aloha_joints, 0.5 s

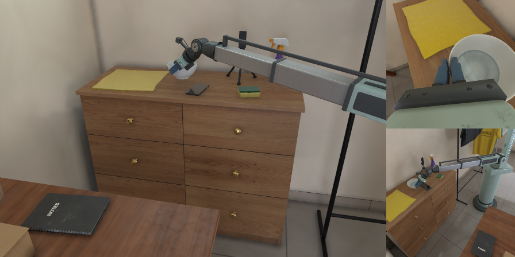R joints 73 95 255 255 3 -45 164, 393 -1123 195, 26 -73 -64, -88 -45 16, 12. Camera 1100 229 663, -46 -76 -46, -85 52 -2
[1.282, 1.665, 0.255, 0.255, 0.058, -0.788, 2.854, 0.13]

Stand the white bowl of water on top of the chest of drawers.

[1.343, 1.643, 0.286, 0.286, 0.051, -0.765, 2.853, 0.00]
